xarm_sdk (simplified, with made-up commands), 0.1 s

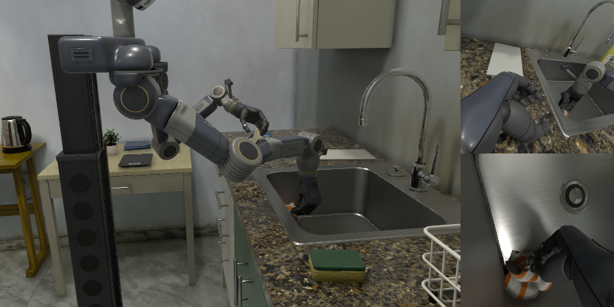R 561 -26 807, -41 46 -79, 52 -59 -62, 0, tips 12 41 124, 21 49 125, 2 52 127, -13 47 122, -28 49 109. L 456 204 1033, 0 -82 -57, -100 0 0, 41, tips 15 -19 124, 21 -75 125, 4 -75 125, -13 -76 121, -28 -78 109. Base. Camera 190 -1165 1334, 12 95 -27, 99 -13 -1
right.set_servo_cartesian([560.6, -25.8, 806.9, -142.0, 0.2, 41.5])
right.set_gripper_position(0)
right.move_thumb(12.4, 41.3, 124.5)
right.move_index(21.1, 49.4, 125.3)
right.move_middle(2.2, 52.1, 126.5)
right.move_ring(-12.9, 47.1, 121.5)
right.move_little(-27.9, 48.6, 109.4)
left.set_servo_cartesian([456.4, 203.7, 1033.2, -179.6, -55.1, -90.4])
left.set_gripper_position(367)
left.move_thumb(14.6, -18.9, 124.0)
left.move_index(21.1, -75.3, 125.2)
left.move_middle(3.9, -75.3, 125.1)
left.move_ring(-12.7, -75.6, 121.4)
left.move_little(-27.9, -77.7, 109.1)
base.move(0.0, 0.0, 0.0)

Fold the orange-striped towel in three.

right.set_servo_cartesian([560.5, -26.6, 808.7, -142.0, 0.3, 41.6])
right.move_thumb(19.0, 75.8, 105.5)
right.move_index(19.0, 30.3, 115.8)
right.move_middle(4.8, 39.0, 119.5)
right.move_ring(-12.8, 47.0, 121.5)
right.move_little(-27.8, 48.6, 109.4)
left.set_servo_cartesian([456.5, 203.7, 1033.1, -179.6, -55.1, -90.4])
left.set_gripper_position(370)
left.move_thumb(14.7, -18.6, 124.0)
left.move_middle(3.9, -75.8, 125.1)
left.move_ring(-12.7, -75.4, 121.3)
left.move_little(-27.9, -77.8, 109.1)
base.move(-0.1, 0.0, 0.0)
